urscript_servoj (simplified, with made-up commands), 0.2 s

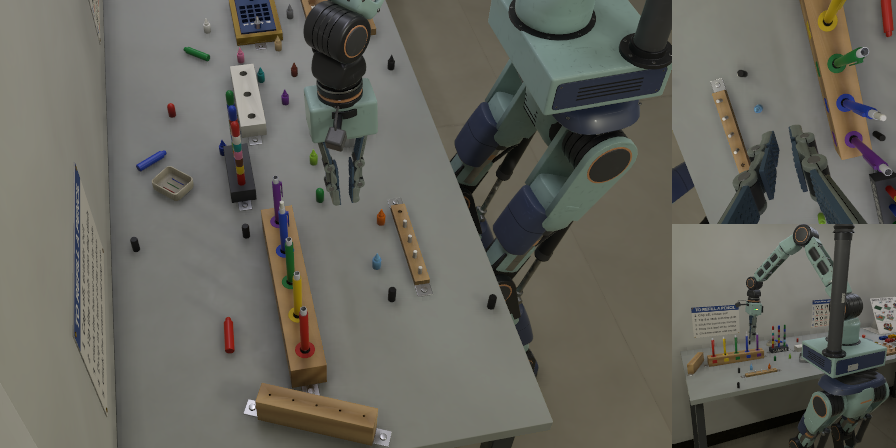R joints -16 34 15 101 -6 45 -54, 466 253 954, -2 8 -100, 100 -5 -3, 16. Torso joints 397. Base. Camera 696 1126 1921, -16 -63 -76, -97 24 0
servoj([-0.2738, 0.5952, 0.2690, 1.7692, -0.0968, 0.7797, -0.9509])
rq_move(225)
set_torso([0.397])
set_base([0.000, 0.000, 0.0000])

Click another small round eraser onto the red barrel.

servoj([-0.2242, 0.5670, 0.3379, 1.9496, -0.0868, 0.6316, -1.0676])
set_base([0.000, 0.000, -0.0001])
